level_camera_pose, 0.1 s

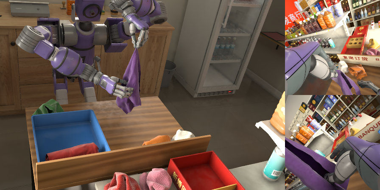R 48 696 1202, 97 14 21, 22 0 -98, 44, tips 15 18 124, 21 77 125, 4 76 125, -12 77 122. L 57 499 1239, 8 97 -23, -89 17 42, 0, tips 15 -38 125, 20 -51 126, 4 -48 126, -13 -47 121. Base. Camera 927, 8 52 85, 99 -16 0
R512674551597514521522500402044t500500500i500500500m500500500r500500500 L514625560508597477411517542000t500500500i500500500m500500500r500500500 B500500500

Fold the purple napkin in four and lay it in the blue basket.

R511673550597514518518500402044 Lt502478491i500512495m501506497
